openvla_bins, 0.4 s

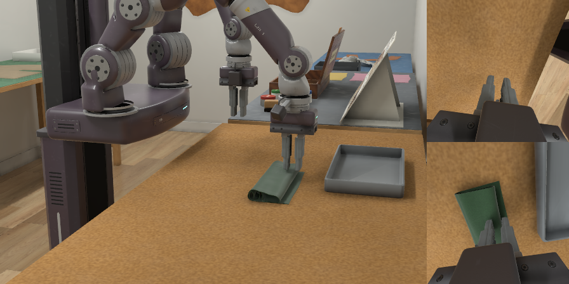R 175 47 1308, 0 97 25, 95 8 -31, 16. L 69 -83 1615, 1 97 25, -95 -7 30, 15. Base. Camera 413, -1 -97 -25

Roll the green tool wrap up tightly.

89 116 139 128 128 128 42 128 128 128 128 128 128 42 128 128 128
